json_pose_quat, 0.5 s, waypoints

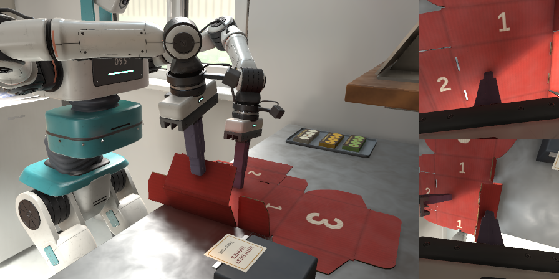R 526 -204 124, 0 23 -97, 0 -97 -23, 0. L 528 -5 15, 0 -14 -99, 0 -99 14, 0. Base. Camera 877 -794 404, -46 83 -30, 87 49 3
{"right": {"position": [0.526, -0.204, 0.124], "rotation": [0.115, -0.993, 0.002, -0.001], "gripper": 0.000}, "left": {"position": [0.528, -0.005, 0.015], "rotation": [0.070, 0.998, -0.002, 0.001], "gripper": 0.000}, "base": [0.000, 0.000, 0.000]}

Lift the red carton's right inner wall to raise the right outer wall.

{"right": {"position": [0.528, -0.119, 0.102], "rotation": [0.106, -0.994, 0.003, -0.001]}, "left": {"position": [0.527, -0.005, 0.002], "rotation": [0.070, 0.998, -0.003, -0.001]}}
